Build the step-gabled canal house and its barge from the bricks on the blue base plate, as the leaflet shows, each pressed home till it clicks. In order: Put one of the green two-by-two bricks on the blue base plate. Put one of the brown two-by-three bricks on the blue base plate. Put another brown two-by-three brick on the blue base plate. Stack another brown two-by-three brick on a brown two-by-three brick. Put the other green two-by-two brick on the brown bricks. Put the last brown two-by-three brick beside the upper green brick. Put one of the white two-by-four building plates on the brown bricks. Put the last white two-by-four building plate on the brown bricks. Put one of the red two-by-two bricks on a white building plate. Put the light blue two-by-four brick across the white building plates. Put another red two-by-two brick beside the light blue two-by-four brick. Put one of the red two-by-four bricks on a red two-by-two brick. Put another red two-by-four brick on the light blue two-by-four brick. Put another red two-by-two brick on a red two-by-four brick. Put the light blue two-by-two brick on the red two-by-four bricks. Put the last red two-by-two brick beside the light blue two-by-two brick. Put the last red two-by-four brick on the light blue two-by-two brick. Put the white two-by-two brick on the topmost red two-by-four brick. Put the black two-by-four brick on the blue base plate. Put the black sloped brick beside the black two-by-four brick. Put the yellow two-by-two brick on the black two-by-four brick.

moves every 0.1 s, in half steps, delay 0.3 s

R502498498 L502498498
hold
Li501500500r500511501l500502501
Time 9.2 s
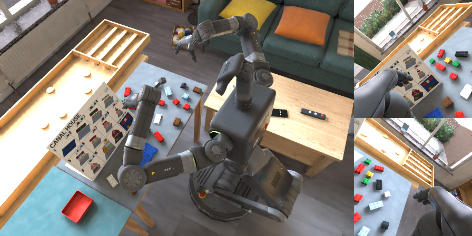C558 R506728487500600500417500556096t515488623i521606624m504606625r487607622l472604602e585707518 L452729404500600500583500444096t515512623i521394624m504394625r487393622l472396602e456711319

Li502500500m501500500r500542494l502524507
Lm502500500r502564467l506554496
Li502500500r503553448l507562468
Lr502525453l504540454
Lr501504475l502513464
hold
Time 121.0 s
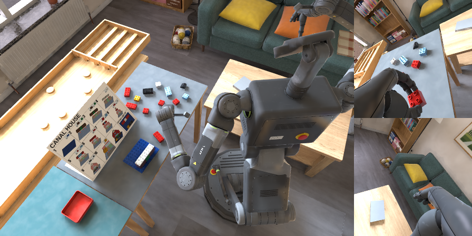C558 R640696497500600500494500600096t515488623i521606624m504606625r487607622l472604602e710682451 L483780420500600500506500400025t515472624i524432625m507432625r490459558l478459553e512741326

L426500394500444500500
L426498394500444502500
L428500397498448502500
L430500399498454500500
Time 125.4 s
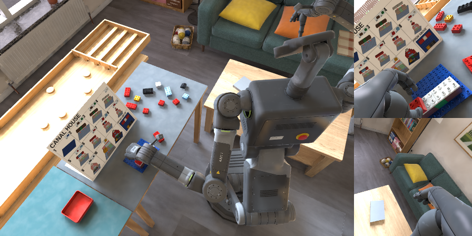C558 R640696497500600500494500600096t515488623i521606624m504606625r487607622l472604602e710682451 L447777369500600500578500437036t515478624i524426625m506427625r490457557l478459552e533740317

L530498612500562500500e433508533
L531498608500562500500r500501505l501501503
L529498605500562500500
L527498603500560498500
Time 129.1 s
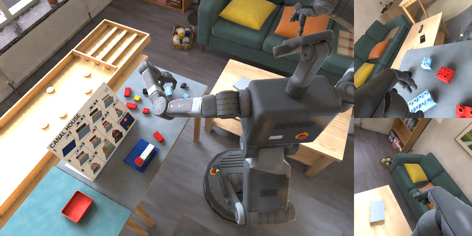C558 R640696498500600500494500600096t515488623i521606624m504606625r487607622l472604602e710682451 L478791483500600500404500472043t515482624i524424625m506424625r490460566l479461559e481736409

L502506498
hold
hold
hold
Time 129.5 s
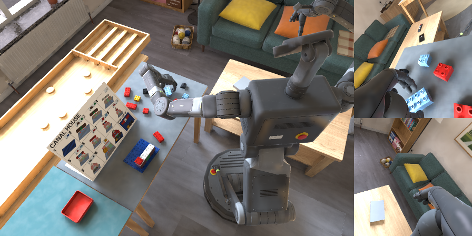C558 R640696498500600500494500600096t515488623i521606624m504606625r487607622l472604602e710682451 L478796483500600500404500472043t515482624i524424625m506424625r490460566l479461559e482738410

L500498498t500495500i500505500m500505500
L500500500t500489500i500511500m500511500
Lt500489500i500512500m500511500
Lt501496500i500502500m500501500
Lt502483495i499506498m500506497r500500498l500500498
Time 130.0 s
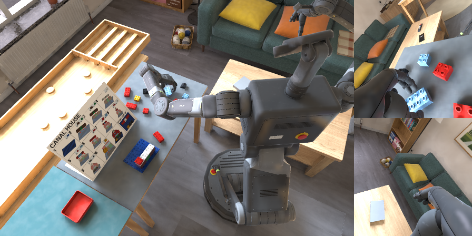C558 R640696498500600500494500600096t515488623i521606624m504606625r487607622l472604602e710682451 L478796483500600500404500472039t515480624i524426625m506426625r490460566l479461559e482738410

L503494496t504468488i498513495m500513494r500500497
L501474492500498500500t505461482i497520493m499519491l501500497
L497450481500492500500r500500497
L487434452500476500500t504462483i497523492m499521491r500500497l501499498e457472419
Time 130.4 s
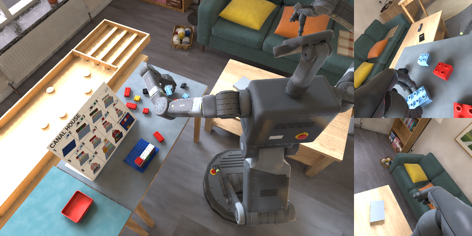C558 R640696498500600500494500600096t515488623i521606624m504606625r487607622l472604602e710682451 L478796483500600500404500472028t515475624i524431625m506431625r490460566l478461559e482738410

L483432425500462500500i498523492l501499498
L482444417500458500500r500500497l500499498
R503498496 L485460421500458498500t503463483i499522493m500519492l500500498e482480386
L486470427498458498500t503465484i498520493r500499497l500500498e509512396
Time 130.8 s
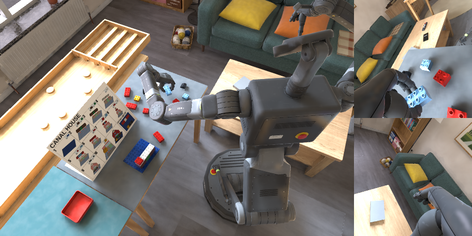C558 R640696498500600500494500600096t515488623i521606624m504606625r487607622l472604602e710682451 L477788479500600500407500464025t516472624i522431625m505432624r490460562l479461556e478735402

L483478421498452498500t503466486i498519494m500518493r500499497l500499498e528532393
L480482414498446500500t503468487i498518494m500517493l500499498e538532388
L477484406498440500500t502469488m500516494r500499498
L476486403498438500500t502470488i498517495r500499499l500499499
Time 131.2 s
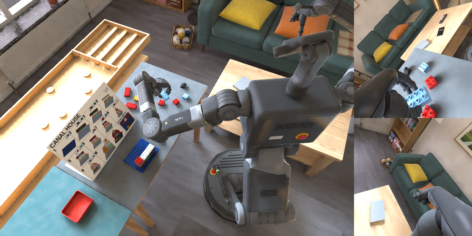C558 R640696498500600500494500600096t515488623i521606624m504606625r487607622l472604602e710682451 L473778461500600500424500435025t515473624i524432625m506432625r490459559l479460553e473731377

L476490403498438502500t502470489i497516495
L477492406498436502500t503471489m499516494r500498499
L479494410500438500500t503472489i498515495m499515494
L479496410500438500500
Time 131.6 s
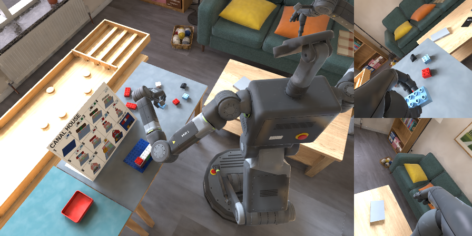C558 R640696498500600500494500600096t515488623i521606624m504606625r487607622l472604602e710682451 L468775442500600501458501409025t514473624i524433625m507432625r490458556l478458551e483737354

L479498408498436500500
L479498408498436500500t504470489m498516494
L477500406498436500500t504469488i497516495
L477500406498438500500
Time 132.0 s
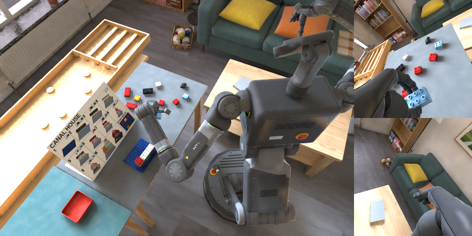C558 R640696497500600500494500600096t515488623i521606624m504606625r487607622l472604602e710682451 L463774422500600501501501400026t514473624i524433625m507432625r490457556l478458551e499742336

L478500402498438500500
L476498398500438500500
L475498397500440500500
L475500397498444500500t505468488
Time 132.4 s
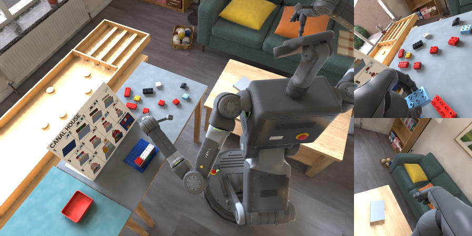C558 R640696497500600500494500600096t515488623i521606624m504606625r487607622l472604602e710682451 L458774402500600500546500411025t514473624i523433625m505432625r490457556l478458551e515744326

L477500410498454500500
L482500429498464500500
L490504458498480500500
L496510485
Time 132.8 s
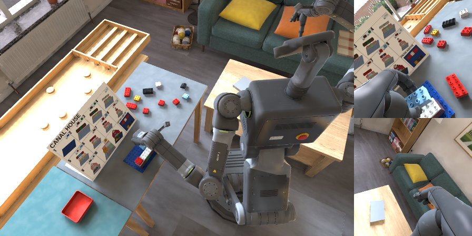C558 R640696497500600500494500600096t515488623i521606624m504606625r487607622l472604602e710682451 L453774381500600501578500437025t515473624i523433625m505432625r490457556l478458551e530744321

L500510500
hold
L500500502500500502500
L500498502
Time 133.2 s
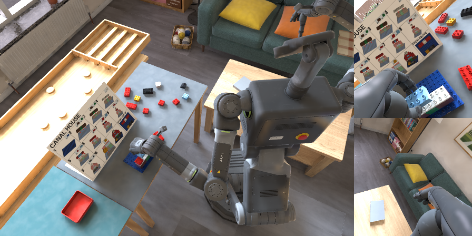C558 R640696497500600500494500600096t515488623i521606624m504606625r487607622l472604602e710682451 L450775373501600500585500448025t515473624i523433625m505433625r490457556l478458551e534744320

Lt503468488
hold
hold
L499498504
